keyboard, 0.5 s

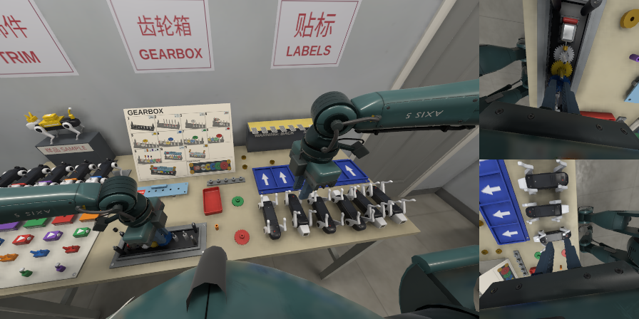R 157 333 253, 0 100 -1, 22 -1 -98, 21. L -228 482 199, 10 99 1, -5 0 100, 13. Base. Head -8 42. Camera 535, 0 67 74, 100 0 0

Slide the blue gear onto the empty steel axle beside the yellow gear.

L> f1 z15
